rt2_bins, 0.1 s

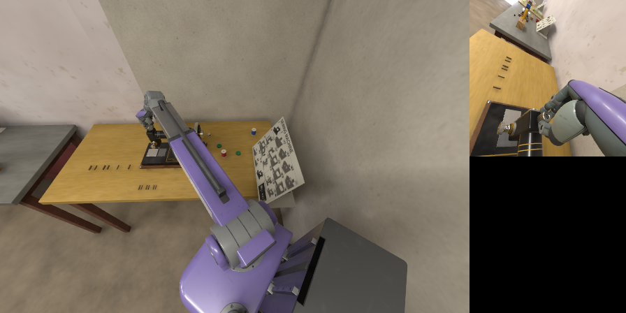R 769 -184 1049, 4 1 -100, 98 18 4, 10, tips 14 35 122, 23 60 122, 6 59 123, -8 29 64, -17 31 57. Base. Head -55 52. Camera -1 109 1669, 35 -50 -79, -82 -58 0

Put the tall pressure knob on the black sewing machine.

0 128 128 128 129 128 86 255 128 128 128 128 128 128 128 128 128 128 128 128 128 128 128 128 128 128 128 128
